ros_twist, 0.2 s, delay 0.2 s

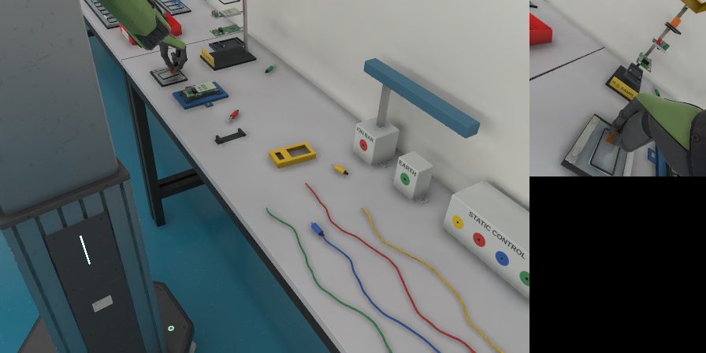R 431 -531 831, 1 8 -100, -11 -99 -8, 0, tips 15 42 124, 24 53 125, 6 54 125, -10 41 62. Base. Camera -1006 122 1635, 63 -45 -64, -58 -81 0

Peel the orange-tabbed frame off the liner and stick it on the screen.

twist: {linear: {x: -0.002, y: -0.001, z: 0.097}, angular: {x: 0.00, y: 0.00, z: 0.00}}
gripper: {position: 0.000}
thumb: {thumb_x: 0.000, thumb_y: 0.000, thumb_z: 0.000}
index: {index_x: 0.000, index_y: 0.000, index_z: 0.000}
middle: {middle_x: 0.000, middle_y: 0.000, middle_z: 0.000}
ring: {ring_x: 0.000, ring_y: 0.003, ring_z: -0.007}
cmd_vel: {linear: {x: 0.000, y: 0.000}, angular: {z: 0.00}}
